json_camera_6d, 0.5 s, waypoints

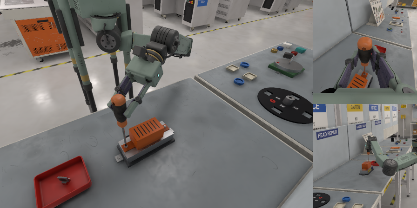R -86 8 413, -45 83 -32, -87 -35 34, 32. Base. Camera 499, 4 -74 -67
{"arm": {"position": [-0.086, 0.008, 0.413], "rotation": [-0.170, -0.436, -0.884, -0.874, -0.347, 0.339], "gripper": 0.032}, "base": [0.000, 0.000, 0.000]}

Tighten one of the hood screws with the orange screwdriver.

{"arm": {"position": [-0.088, 0.011, 0.413], "rotation": [-0.356, -0.019, -0.934, -0.872, -0.353, 0.339], "gripper": 0.000}, "base": [0.000, 0.000, 0.000]}
